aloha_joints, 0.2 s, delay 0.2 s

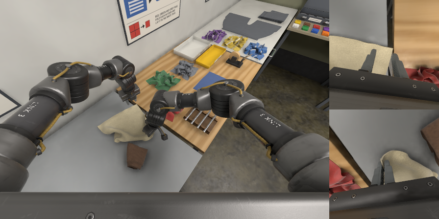R joints 69 -4 -106 75 -58 -23 115, 476 73 857, 15 18 -97, -77 64 0, 4. L joints 77 9 -108 44 -63 -5 -16, 665 206 891, 15 9 -98, 58 -81 1, 39. Torso joints 873. Base. Head 0 54. Camera 123 0 1559, 58 0 -81, 0 -100 0
[1.337, 0.153, -1.877, 0.775, -1.108, -0.093, -0.278, 0.36, 1.197, -0.078, -1.846, 1.310, -1.009, -0.408, 2.009, 0.04, 0.873, 0.000, 0.000, 0.000, 0.001, 0.950]

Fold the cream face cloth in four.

[1.245, 0.144, -1.867, 0.717, -0.954, -0.114, -0.291, 0.36, 1.196, -0.075, -1.846, 1.314, -1.008, -0.410, 2.011, 0.00, 0.873, 0.000, 0.000, -0.001, 0.002, 0.949]
